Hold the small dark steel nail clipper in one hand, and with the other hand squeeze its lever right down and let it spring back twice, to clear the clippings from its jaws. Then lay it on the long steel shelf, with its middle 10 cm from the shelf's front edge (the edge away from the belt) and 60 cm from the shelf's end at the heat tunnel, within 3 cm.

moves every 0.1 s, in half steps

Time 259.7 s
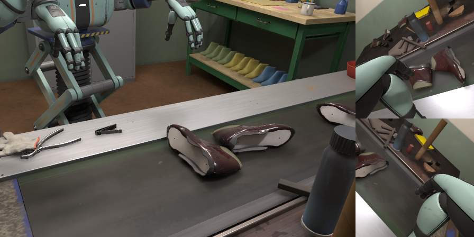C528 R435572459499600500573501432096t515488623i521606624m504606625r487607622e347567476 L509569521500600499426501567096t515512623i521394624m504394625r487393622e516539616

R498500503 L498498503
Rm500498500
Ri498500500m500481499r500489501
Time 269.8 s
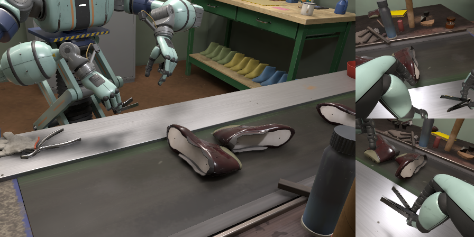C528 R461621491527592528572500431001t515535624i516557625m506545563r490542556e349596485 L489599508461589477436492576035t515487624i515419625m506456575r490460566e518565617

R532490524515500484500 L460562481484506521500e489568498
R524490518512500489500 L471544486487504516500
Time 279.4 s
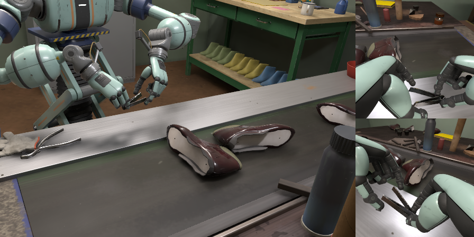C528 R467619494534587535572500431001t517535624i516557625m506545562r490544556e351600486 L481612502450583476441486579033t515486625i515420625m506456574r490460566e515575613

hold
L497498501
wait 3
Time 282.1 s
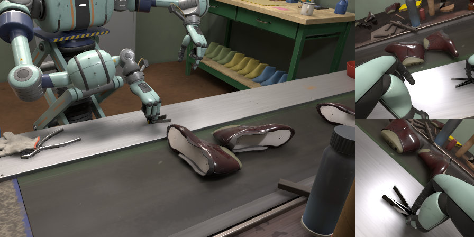C528 R487637506503600503572500430001t517535624i516557625m506545562r490544556e390602494 L518596548474596487433491573039t515491625i515416625m506456574r490460566e522559656

Rt499500500i500499500
Rt500499500i500501500
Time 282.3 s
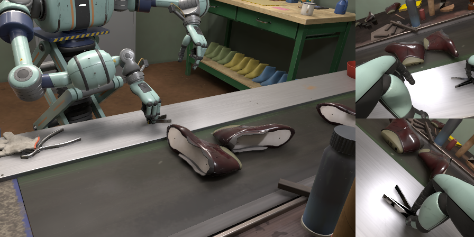C528 R487637506503600503572500430003t517533625i516559626m506545562r490544556e390602494 L518595548474596487433491573039t515491625i515416625m506456574r490460566e522559656

hold
Rt501500500i500500499
R499500502i500500499
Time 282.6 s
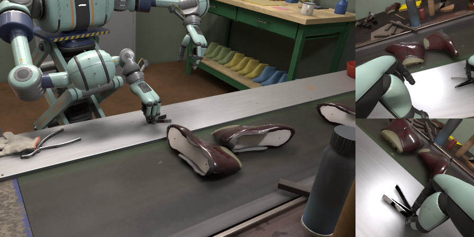C528 R487637506503600503572500430005t517532625i516559626m506545562r490544556e390602494 L518596548474596487433491573039t515491625i515416625m506456574r490460566e522559656

Rt500496500i500504500m500500501
Rt499492499i499509500m500500502r500498504
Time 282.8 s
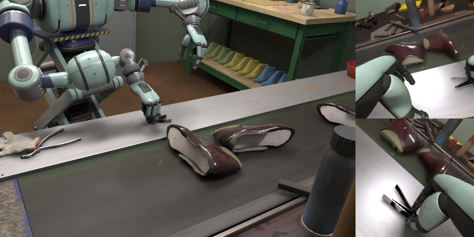C528 R487637506503600503572500430006t517532625i516560625m506545562r490544556e390602494 L518595548474596487433491573039t515491625i515416625m506456574r490460566e522559656

R499498502t498487499i499512500m500500505r500497506
R497492501t498487500i499514500m500499508r500498507
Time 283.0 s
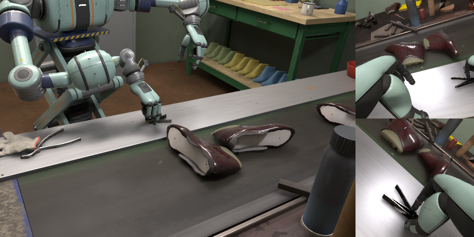C528 R488637506503600503572500431016t516525624i515567625m506545564r490542559e390602494 L518596548474596487433491573039t515491625i515416625m506456574r490460566e522559656

R497474501t499490500i500515499m500499506r500499506
R494452501t500492500i500510500m500500506r500499504
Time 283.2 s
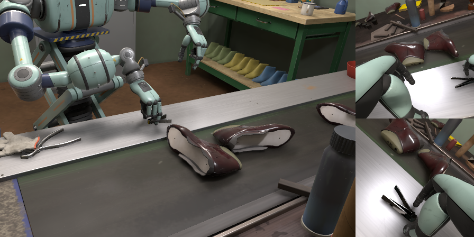C528 R487635506503600503572500431027t515518624i515576625m506544570r490541563e390601494 L518596548474596487433491573039t515491625i515416625m506456574r490460566e522559656

R490436501i500504500m500499504r500499503
R485428497
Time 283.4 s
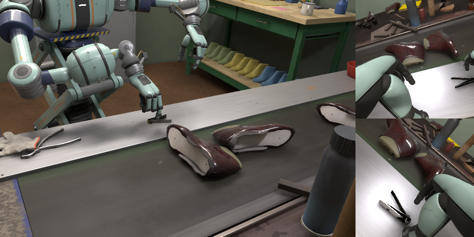C528 R487628506503600503572500431033t515514624i515581625m506544573r490540565e391599493 L518596548474596487433491573039t515491625i515416625m506456574r490460566e522559656

R479428496
R474432495m500500501
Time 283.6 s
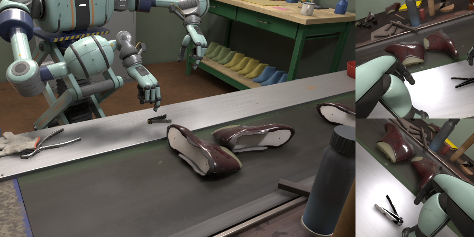C528 R485621505503600503572500430034t515513624i515580625m506543574r490540566e391596491 L518596548474596487433491573039t515491625i515416625m506456574r490460566e522559656

R474444495e498474484
R476460496e496480488
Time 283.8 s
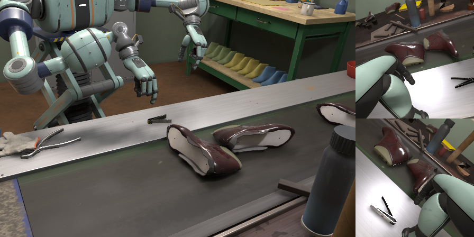C528 R482614504503600503572500430034t515513624i515580625m506543574r490540566e390593489 L518596548474596487433491573039t515491625i515416625m506456574r490460566e522560656

R485478497e501490496
Re504496501
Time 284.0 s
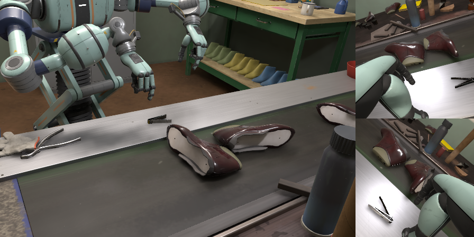C528 R480612504503600503572500430034t515513624i515580625m506543574r490540566e389592488 L518595548474596487433491573039t515491625i515416625m506456574r490460566e522560656

hold
hold
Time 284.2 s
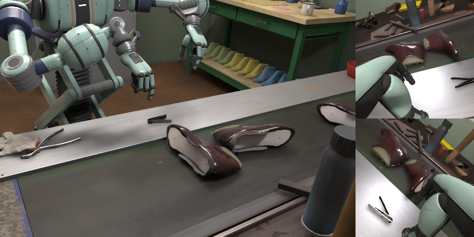C528 R480612504503600503572500430034t515513624i515580625m506543574r490540566e389592488 L518596548474596487433491573039t515491625i515416625m506456574r490460566e522560656

hold
hold
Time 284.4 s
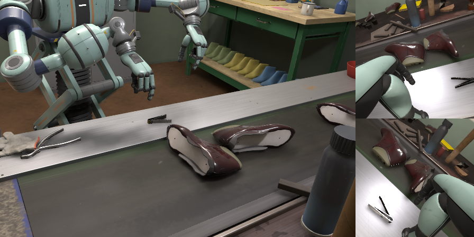C528 R480612504503600503572500430034t515513624i515580625m506543574r490540566e389592488 L518596548474596487433491573039t515491625i515416625m506456574r490460566e522560656

hold
hold
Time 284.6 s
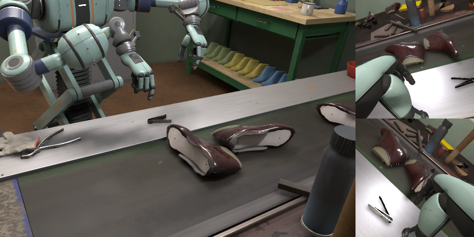C528 R480612504503600503572500430034t515513624i515580625m506543574r490540566e389592488 L518596548474596487433491573039t515491625i515416625m506456574r490460566e522560656

hold
hold
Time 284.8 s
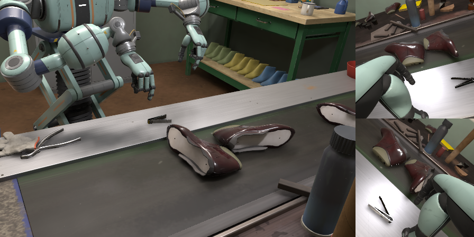C528 R480612504503600503572500430034t515513624i515580625m506543574r490540566e389592488 L518596548474596487433491573039t515491625i515416625m506456574r490460566e522560656

done
